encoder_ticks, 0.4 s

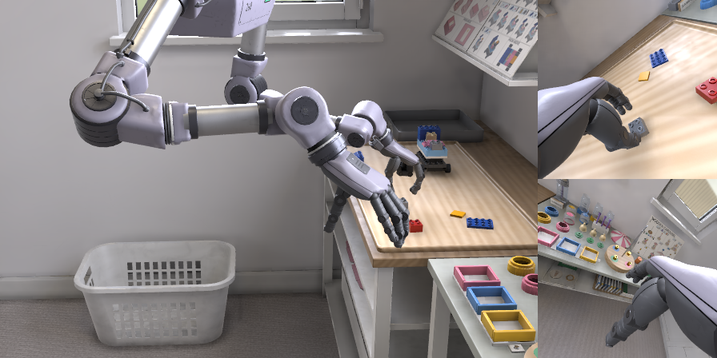R joints -24 51 126 27 -58 32, 397 -406 254, 0 0 -100, 100 0 0, 96, tips 15 -12 123, 26 105 124, 5 106 125, -16 106 122, -40 102 103. L joints -17 2 96 -19 -47 36, 368 325 60, 0 0 -100, -90 -43 0, 44, tips 15 -18 124, 23 -76 125, 5 -77 126, -11 -40 66, -27 -38 60. Torso joints 736. Base. Camera 582 -1480 732, -29 90 -34, 95 31 -1
1780,2625,3480,2350,1384,2413,96,15,-12,123,26,105,124,5,106,125,-16,106,122,-40,102,103,1850,2070,3146,1827,1512,2457,44,15,-18,124,23,-76,125,5,-77,126,-11,-40,66,-27,-38,60,736,0,0,2048

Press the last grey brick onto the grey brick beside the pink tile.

1780,2625,3479,2350,1384,2413,96,15,-12,123,26,105,124,5,106,125,-16,106,122,-40,102,103,1848,2080,3118,1837,1548,2459,44,15,-17,124,23,-76,126,5,-76,126,-11,-40,66,-27,-38,60,736,0,0,2048
